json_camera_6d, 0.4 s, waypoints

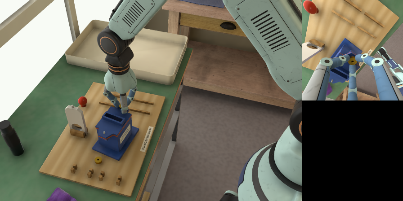R -89 14 942, 0 69 73, 96 21 -20, 17, tips 0 -17 146, 15 8 146, -14 8 145. Base. Camera 814, 1 -69 -72
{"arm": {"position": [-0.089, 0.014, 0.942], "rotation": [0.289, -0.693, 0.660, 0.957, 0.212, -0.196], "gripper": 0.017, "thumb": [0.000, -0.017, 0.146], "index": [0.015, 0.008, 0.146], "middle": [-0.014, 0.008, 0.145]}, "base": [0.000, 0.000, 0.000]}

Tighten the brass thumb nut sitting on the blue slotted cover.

{"arm": {"position": [-0.090, 0.013, 0.942], "rotation": [0.199, -0.712, 0.673, 0.980, 0.151, -0.131], "gripper": 0.017, "thumb": [0.000, -0.018, 0.146], "index": [0.015, 0.008, 0.146], "middle": [-0.016, 0.008, 0.146]}, "base": [0.000, 0.000, 0.000]}
